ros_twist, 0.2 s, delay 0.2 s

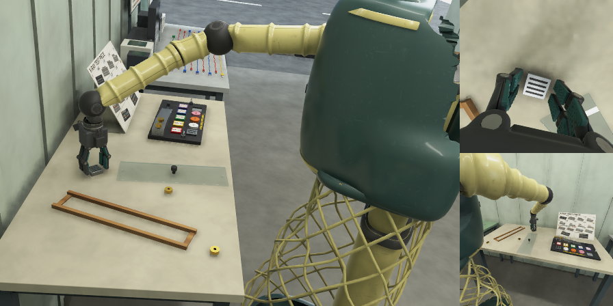R 825 223 29, 0 0 -100, -35 -94 0, 61. Base. Camera -65 1193 835, 33 -81 -48, -89 -44 13

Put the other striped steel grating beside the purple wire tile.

twist: {linear: {x: 0.001, y: -0.002, z: -0.002}, angular: {x: 0.00, y: 0.00, z: 0.00}}
gripper: {position: 0.061}
cmd_vel: {linear: {x: 0.000, y: 0.000}, angular: {z: 0.00}}
